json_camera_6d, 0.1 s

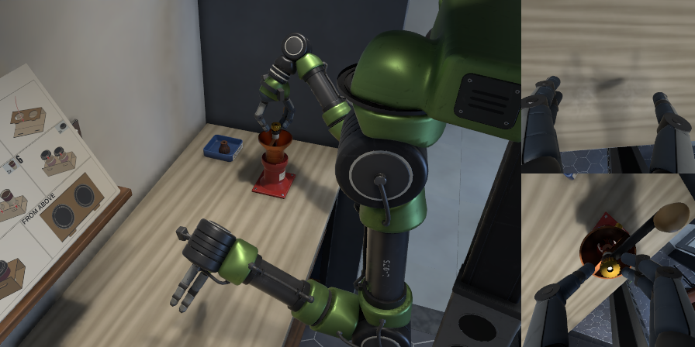R 43 -145 1448, 3 79 61, 90 -29 32, 38, tips 0 -28 145, 12 27 147, -12 27 147. L -134 230 1070, -34 63 70, 46 -54 71, 126, tips 0 75 145, 12 -74 147, -12 -74 147. Base. Camera 976, 1 -80 -60
{"right": {"position": [0.043, -0.145, 1.448], "rotation": [-0.435, -0.542, 0.719, 0.900, -0.291, 0.325], "gripper": 0.038, "thumb": [0.000, -0.028, 0.145], "index": [0.012, 0.027, 0.147], "middle": [-0.012, 0.027, 0.147]}, "left": {"position": [-0.134, 0.230, 1.070], "rotation": [-0.822, -0.560, 0.104, 0.456, -0.536, 0.711], "gripper": 0.126, "thumb": [0.000, 0.075, 0.145], "index": [0.012, -0.074, 0.147], "middle": [-0.012, -0.074, 0.147]}, "base": [0.000, 0.000, 0.000]}

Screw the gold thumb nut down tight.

{"right": {"position": [0.044, -0.146, 1.447], "rotation": [-0.434, -0.542, 0.719, 0.900, -0.291, 0.324], "gripper": 0.038, "thumb": [0.000, -0.028, 0.146], "index": [0.012, 0.026, 0.146], "middle": [-0.012, 0.027, 0.147]}, "left": {"position": [-0.135, 0.230, 1.070], "rotation": [-0.822, -0.560, 0.104, 0.456, -0.537, 0.710], "gripper": 0.126, "thumb": [0.000, 0.075, 0.145], "index": [0.012, -0.074, 0.147], "middle": [-0.012, -0.074, 0.147]}, "base": [0.000, 0.000, 0.000]}
